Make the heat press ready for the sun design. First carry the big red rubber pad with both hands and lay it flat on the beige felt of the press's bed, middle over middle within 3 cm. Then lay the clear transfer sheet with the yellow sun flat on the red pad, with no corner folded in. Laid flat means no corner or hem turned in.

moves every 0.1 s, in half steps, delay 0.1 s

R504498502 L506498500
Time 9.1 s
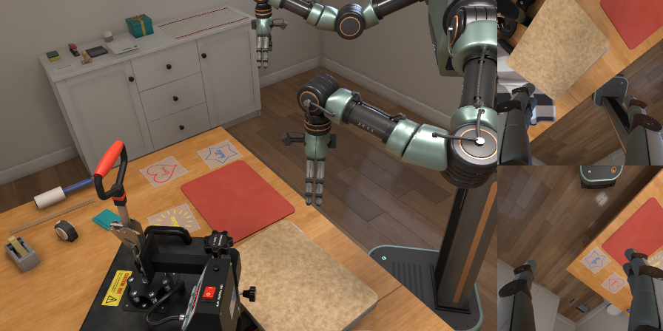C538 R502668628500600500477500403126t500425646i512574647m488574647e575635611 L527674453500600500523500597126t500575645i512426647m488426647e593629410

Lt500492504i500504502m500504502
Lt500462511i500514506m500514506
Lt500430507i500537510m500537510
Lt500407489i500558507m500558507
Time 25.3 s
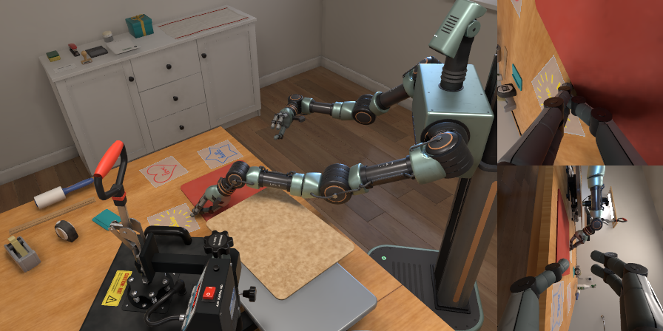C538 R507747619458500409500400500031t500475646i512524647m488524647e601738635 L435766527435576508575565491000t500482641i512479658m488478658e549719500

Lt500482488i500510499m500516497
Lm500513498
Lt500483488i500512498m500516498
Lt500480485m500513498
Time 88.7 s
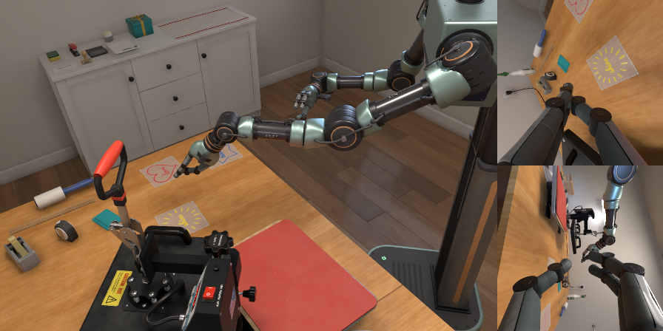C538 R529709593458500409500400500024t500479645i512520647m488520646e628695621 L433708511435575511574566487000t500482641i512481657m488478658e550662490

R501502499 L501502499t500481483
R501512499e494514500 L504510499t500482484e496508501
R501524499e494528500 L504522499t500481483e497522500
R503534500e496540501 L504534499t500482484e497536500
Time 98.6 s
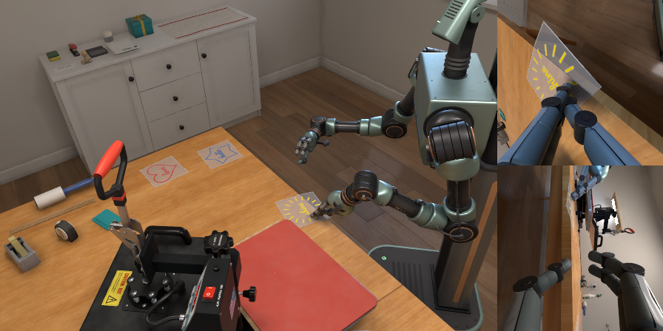C538 R529761593458500409500400500024t500479645i512520647m488520646e628747621 L540765512452582532568557454000t500477642i512480657m488475658e640750483

L507502502i500521496
Li500522495
Lt500487491i500523495
Li500523495
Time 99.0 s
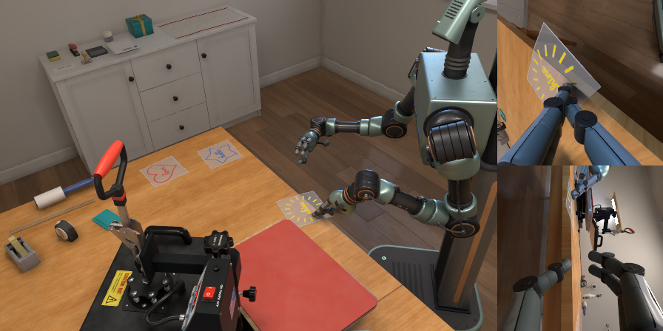C538 R529761593458500409500400500024t500479645i512520647m488520646e628747621 L542765513452582532568558455000t500477643i512481657m488475658e642750486

Li500524494
R501492499 L501498499i500525494
R501478499e500482500 L501484499i500526493e499482501
R501462499e500464500 L501466499i500526493m500510499e499464501
R501448499e500452500 L501448499i500519495m500510499e499454501
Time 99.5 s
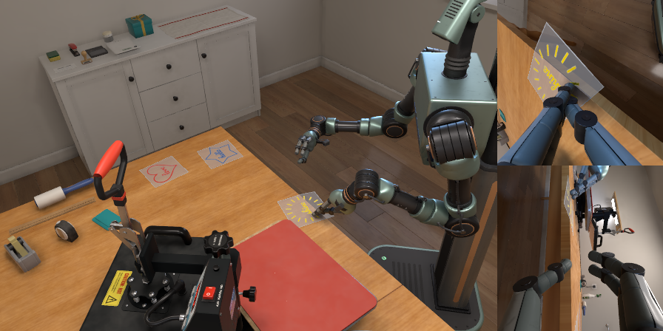C538 R529760593458500409499400500024t500479645i512520647m488520646e628746621 L542764513453582532568557454000t500478643i512484657m488476658e641749486

R501446499e501454501 L501446499t500487491i500508498m500510499e496456504
R501448499e500456500 L501448499i500505499e497456503
R501460499e499456499 L501460499i500506498e501456499
R501476499e496464498 L501476499t500488492i500505498m500509499e506462495
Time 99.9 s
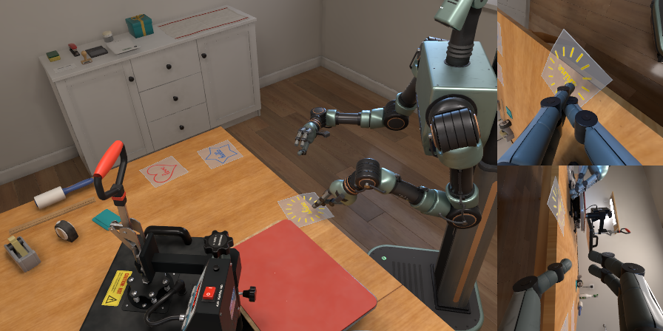C538 R529749593458500409500400500024t500479645i512520647m488520646e628737621 L542754513453582532568557454000t500477643i512483657m488476658e641739487

Lt500489493i500507497
Li500508496
Lt500490493i500506497
Lt500491494
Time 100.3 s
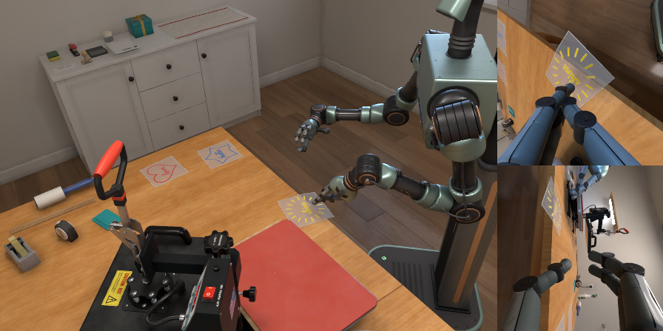C538 R529746593458500409500400500024t500479645i512520647m488520646e628732620 L542751513453582532568557454000t500477642i512484655m488475658e642734486

hold
L506498503504502504500m500509498
L512500510509506510500t500492494i500504499m500509498
L522506521516510518500i500504500m500509497
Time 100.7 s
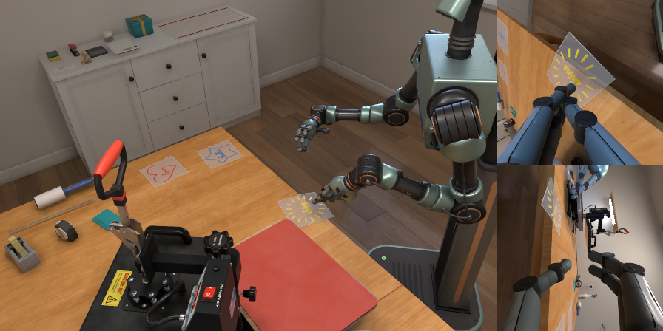C538 R529746593458500409500400500024t500479645i512520647m488520646e628732621 L542751514452581534567559454000t500477642i512485654m488475658e642734486

L530510530524514527500t500492494m500510497
L532512535528518531500t500491494i500504500m500508497
L532514535530518532500t500491494i500505500
L528520534530518532500t500491494i500505500m500508498
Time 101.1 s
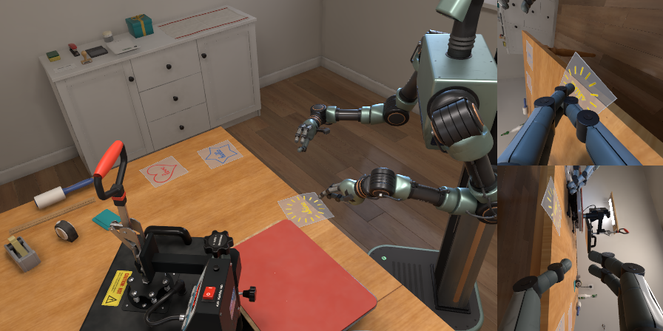C538 R529746593458500409500400500024t500479645i512520647m488520646e628732621 L547753521443564551550577459000t500476642i512483655m488478656e656728479

L526528531531516531500t500492494m500507499
L517536525528516528500t500494495i500506499
L513544520526514528500t500494496i500509497m500506500
L508544515523512525500t500493495i500505498m500506500
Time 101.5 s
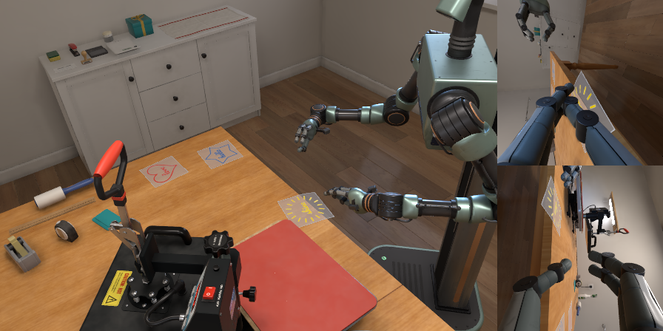C538 R529746593458500409500400500024t500479645i512520647m488520646e628732621 L552759527439540569528592472000t500476642i512483656m488478656e664723470

L507540513520510522500i500504498m500506500
L504528510516510518500m500505500
L501514507509506510500m500505500
L501504501i500504500m500505500
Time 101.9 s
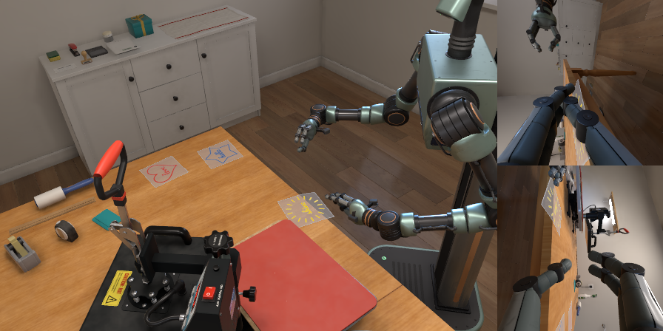C538 R529746593458500409500400500024t500479645i512520647m488520646e628732621 L553767530440522577513598483000t500476642i512484655m488477657e660725467

Lt500492495m500505500
R503498500 Li500504501
Lt500490492i500502500m500509499
Lt500505502i500493501m500501500
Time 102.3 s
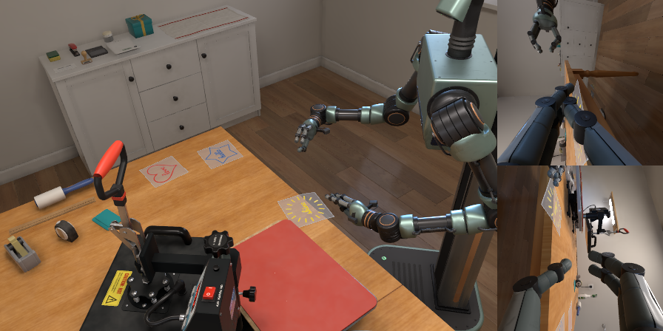C538 R529746593458500409500400500024t500479645i512520647m488520646e628732621 L553767530440521577513598483000t500476642i512482656m488475658e660726467

Lt500536513i500473500m500480499
Lt500568513i500454496m500460494
Lt500597504i500447494m500455492
Li500458490m500463490
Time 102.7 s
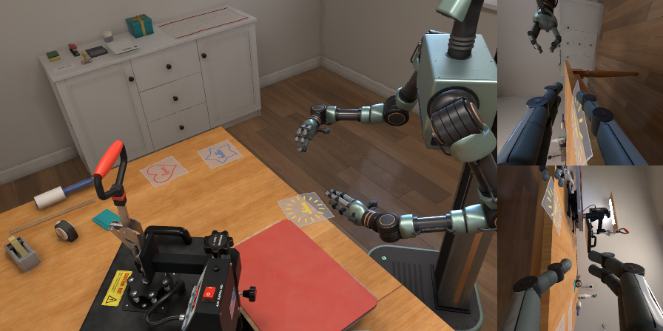C538 R529746593458500409500400500024t500479645i512520647m488520646e628732621 L553767530440521577513598483047t500518655i512454656m488453656e660726467

Lt500541490i500478492m500479492
Lt500515493m500490496
Lt500505498
Lt500499500i500503499m500503500
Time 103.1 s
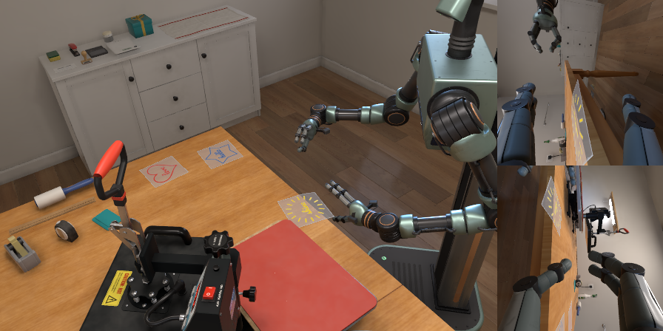C538 R529746593458500409500400500024t500479645i512520647m488520646e628732621 L553767530440521577513598483126t500575646i512425648m488424648e660726467

L497498500500498500500t500489500i500512499m500513500
L493498498500496500500
L486498497501492501500i500509499m500507498
L483500496500490500500t500494499i500510500m500506499
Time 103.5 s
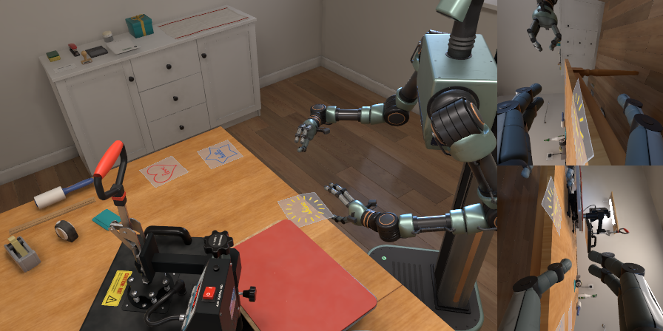C538 R529746593458500409500400500024t500479645i512520647m488520646e628732621 L551767530439521576513598484112t500565647i512436647m488437648e660726468

L480500496500490500500t500494499i500511500m500508499
L482500498500490500500t500494500i500511500m500509500
L482500495500488500500t500493499i500511499m500510499
L482500495500488500500t500493500i500511500m500510500
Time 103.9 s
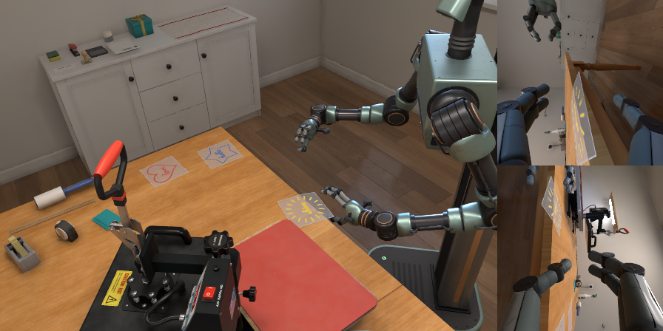C538 R529746593458500409500400500024t500479645i512520647m488520646e628732621 L547767529433521572514598485095t500559646i512448647m488445647e659727470

L480500496500490500500t500492499i500512500m500511499
L482500498500490500500t500492500i500512500m500512500
L480500496500488500500t500492500i500512500m500512500
L483500496500490500500t500492500i500512500m500512500
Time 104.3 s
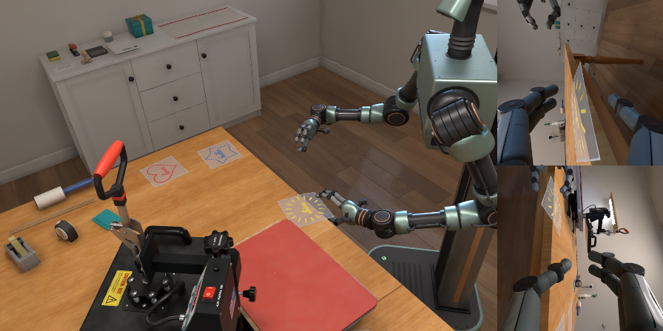C538 R529746593458500409500400500024t500479645i512520647m488520646e628732621 L543767529428521566515598486072t500549646i512462647m488458647e658727473

L486500497499492501500t500491500i500512500m500512500
L489498497499494501500t500491500i500512500m500512500
L494498497501496501500t500489500i500512500m500512500
L499498499t500488500i500510500m500512500
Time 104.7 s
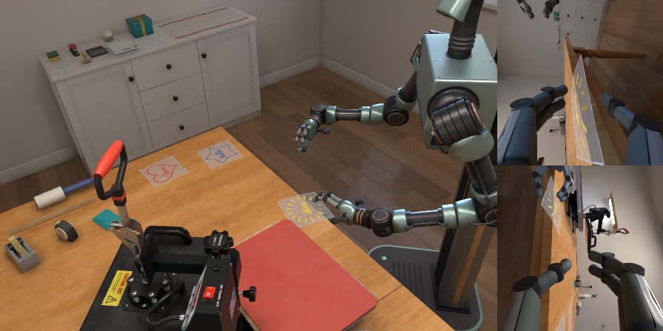C538 R529746593458500409500400500024t500479645i512520647m488520646e628732621 L540767528424521562516598486048t500539646i512475647m488472647e657728476

Lt500488500i500505500m500507500
Lt500488500i500504500m500505500
Lt500487500m500504500
Lt500496499i500505499m500504499
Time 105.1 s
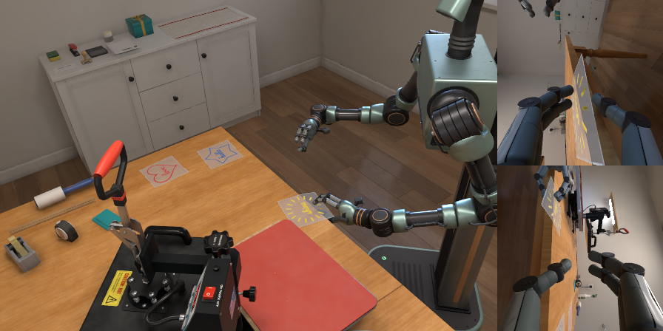C538 R529746593458500409500400500024t500479645i512520647m488520646e628732621 L540767528424520562515598487026t500525646i512483647m488481647e657728476

Lt500488495i500511496m500513496
Lt500496499i500502499m500502499
Lt500488497i500506498m500507498
Lt500503502i500494502m500495502
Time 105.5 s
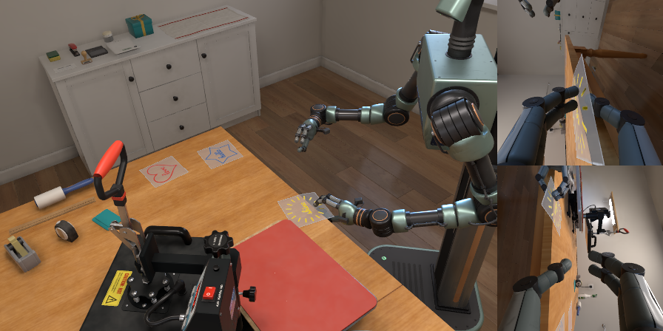C538 R529746593458500409500400500024t500479645i512520647m488520646e628732621 L540767528424520562516598487009t500515643i512490645m488489645e657728476

Lt500503502
hold
hold
hold
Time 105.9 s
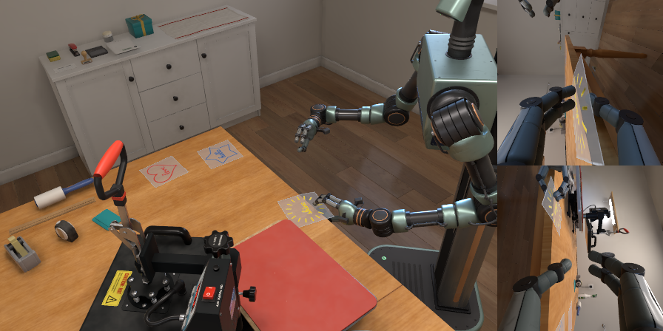C538 R529746593458500409500400500024t500479645i512520647m488520646e628732621 L540767528424520562516598487015t500517645i512485646m488485646e657728476

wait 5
Lt500495500i500504500m500505500
hold
Lt500495500i500505500m500505500
Lt500495500i500505500m500505500
Lt500495500i500505500m500505500
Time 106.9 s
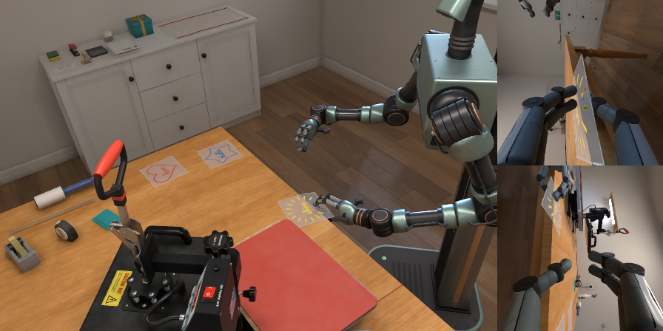C538 R529746593458500409500400500024t500479645i512520647m488520646e628732621 L540767528424520562516598487007t500512645i512488646m488489647e657728476

Lt500495500i500505500m500505500
Lt500495500i500505500m500505500
Lt500495500i500505500m500505500
Lt500495500i500505500m500506500
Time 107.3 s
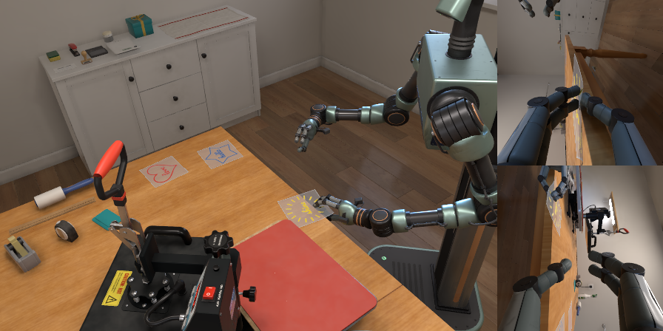C538 R529746593458500409500400500024t500479645i512520647m488520646e628732621 L540767528424520562516598487000t500507646i512493647m488493647e657728476

Lt500494499i500506499m500506499
Lt500496498i500503498m500505498
Lt500495497i500504498
Lm500506497
Lt500495498m500506498
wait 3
L500490500
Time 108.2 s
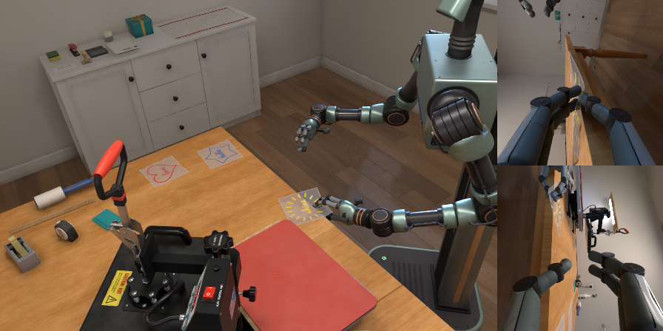C538 R529746593458500409500400500024t500479645i512520647m488520646e628732621 L540767528424520562515598487000t500506647i512494647m488494648e657728476

L497478500
L494454500
L492430500
L485408498500498500500
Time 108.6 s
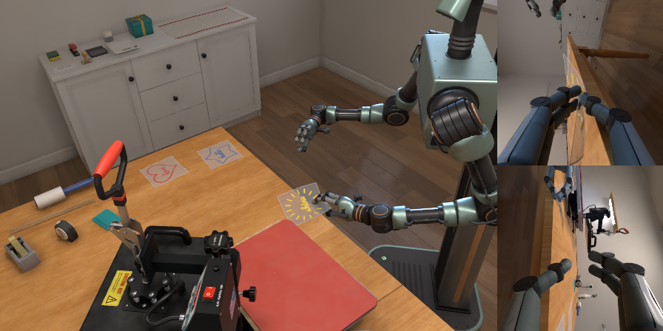C538 R529746593458500409500400500024t500479645i512520647m488520646e628732621 L539761528424520562516598487000t500506647i512494647m488495648e658728476

L475398490500496500500
L463398474500490500500
L452406457500486500500
L444420445500480500500
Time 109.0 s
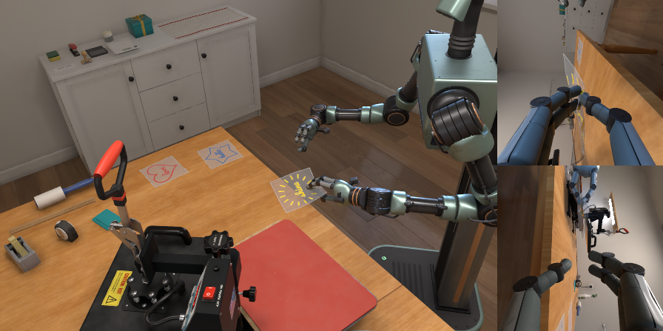C538 R529746593458500409500400500024t500479645i512520647m488520646e628732621 L532741525421521558516598487000t500506647i512494647m488495648e657728476

L441430435501476499500
L442442428503468497500
L447452424502462496500
L454460420500454494500
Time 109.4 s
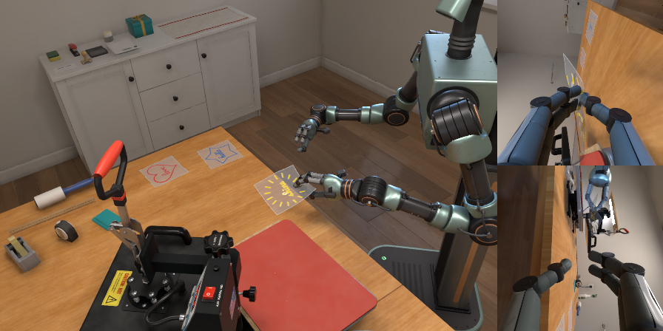C538 R529746593458500409500400500024t500479645i512520647m488520646e628732621 L520728511413522543520598491000t500506647i512494647m488495648e646731462

L462470420502450493500
L469480422503448492500
L474486427502448490500
L479492430502448490500
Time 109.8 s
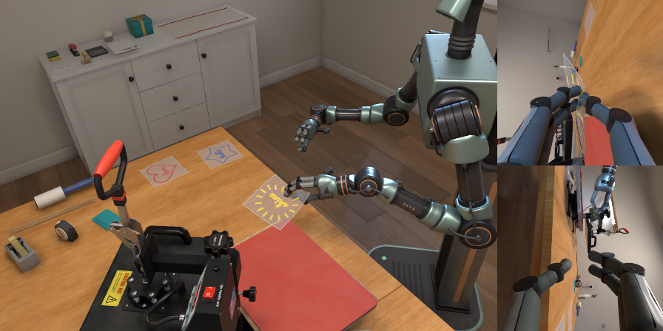C538 R529746593458500409500400500024t500479645i512520647m488520646e628732621 L512722495404526513526597499000t500506647i512494647m488495648e639733461

L482496433502448490500
L484500436503450489500
L486502437503450489500
L484502436502450487500
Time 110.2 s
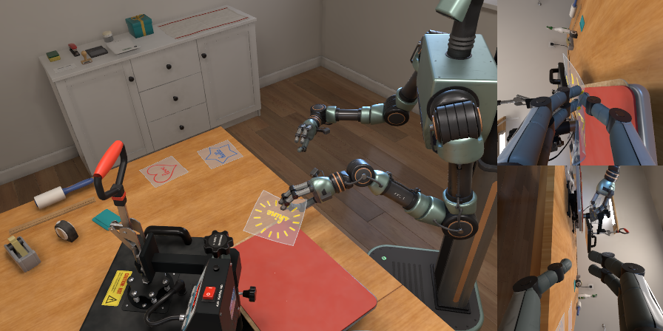C538 R529746593458500409500400500024t500479645i512520647m488520646e628732621 L508721480408532480531594511000t500506647i512494647m488495648e633737473

L486504437502450487500
L484504436503450489500
L486506434505450487500
L486506434505452487500
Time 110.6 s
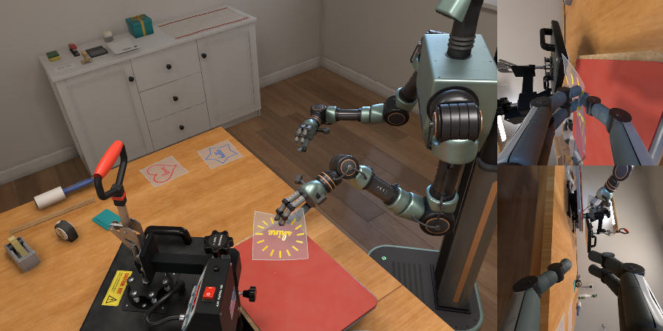C538 R529746593458500409500400500024t500479645i512520647m488520646e628732621 L505722467423540451532592524000t500506647i512494647m488496648e619738480

L486510434508452488500
L487520433512454486500
L489526432513456485500
L491532437516462485500
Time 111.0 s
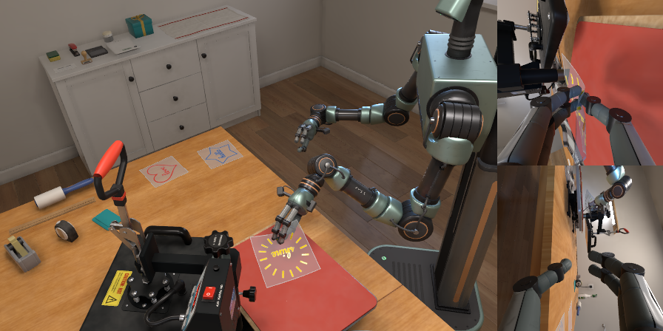C538 R529746593458500409500400500024t500479645i512520647m488520646e628732621 L502726452447550432530586540000t500506647i512494647m488496648e602736474

L494532449516470488500
L497524464513480491500
L500514479509488495500
L502504490
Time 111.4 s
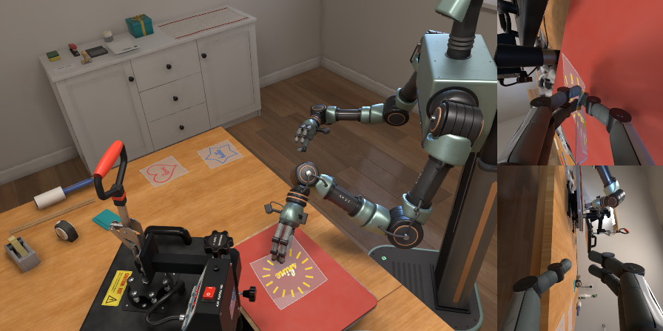C538 R529746593458500409500400500024t500479645i512520647m488520646e628732621 L501732443465560429527580554000t500506647i512494647m488496648e590732464

hold
L503498500500500500500
hold
L500498500m500504498
Lt500498499i500501499m500501499
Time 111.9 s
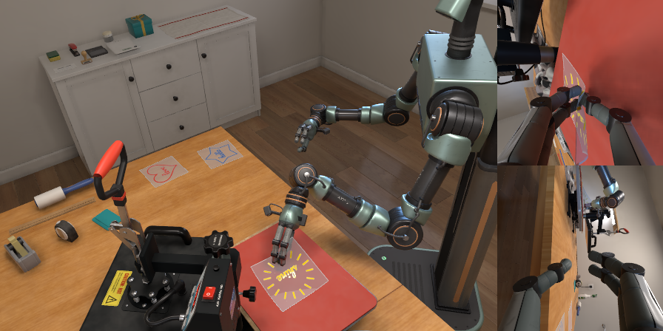C538 R529746593458500409500400500024t500479645i512520647m488520646e628732621 L501733442466561429527579555000t500506647i512494647m488496648e589731462

Lt500505499i500495499m500494499
Lt500510499i500491499m500489499
Lt500511499i500490499m500489499
Li500493500
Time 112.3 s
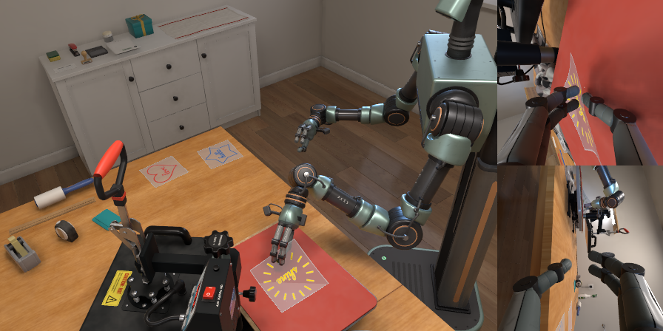C538 R529746593458500409500400500024t500479645i512520647m488520646e628732621 L501732442466561429527579555006t500512646i512489646m488489647e589731462

Lt500503500m500496500
Lm500499500
hold
hold
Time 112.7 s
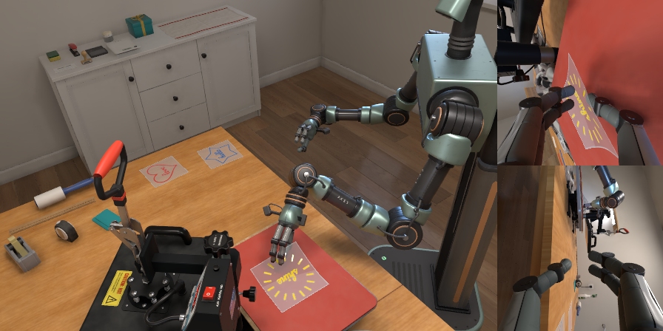C538 R529746593458500409500400500024t500479645i512520647m488520646e628732621 L501732442466561429527579555016t500517645i512484646m488484647e589731462

hold
L498498507
L492498515
L483496529
L476490541500502500500
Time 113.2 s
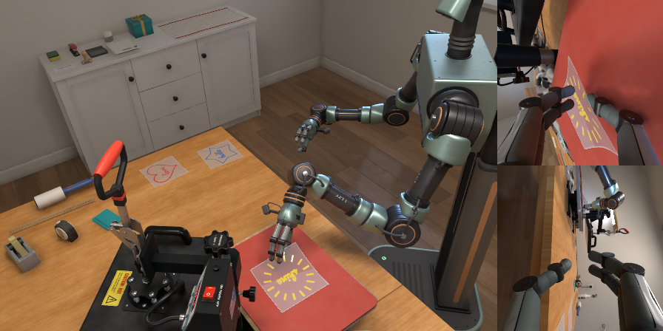C538 R529746593458500409500400500024t500479645i512520647m488520646e628732621 L500733444466561429527579555016t500517645i512484646m488484647e588731464

L471470551500508500500
L471450557500518500500
L482446560501530501500
L494452565501542501500t500504500i500496500m500496500
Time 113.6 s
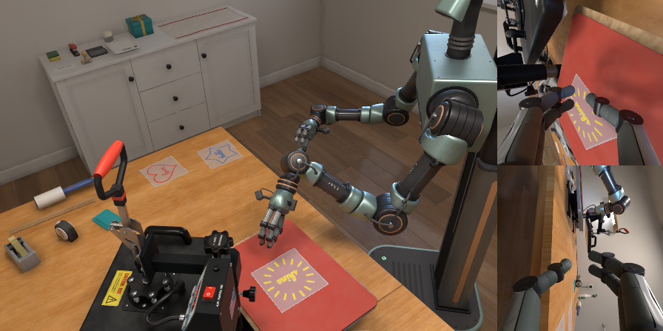C538 R529746593458500409500400500024t500479645i512520647m488520646e628732621 L494726455460562432532579553016t500517645i512484646m488484647e583731476

L503462565500546500500t500513500i500487500m500487500
L504468567500548500500t500514500i500486500m500486500
L503474568501548501500
L503478568501548501500
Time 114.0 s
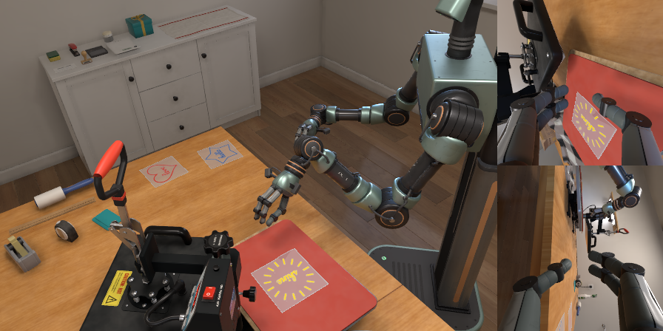C538 R529746593458500409500400500024t500479645i512520647m488520646e628732621 L493719469441562448547579540039t500529646i512473647m488473647e587732484

L503482568500548500500
L504486570500548500500
L504490570500548500500
L503494568500548500500
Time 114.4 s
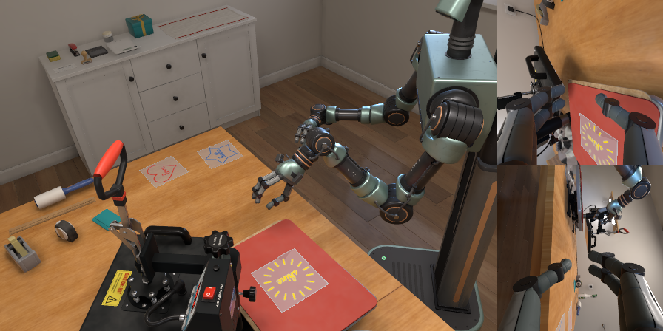C538 R529746593458500409500400500024t500479645i512520647m488520646e628732621 L493715484427562471557579522045t500532646i512470647m488470647e592733489

L501496569501548501500
L503498568501546501500
L502500555500538500500
L501498540500530500500
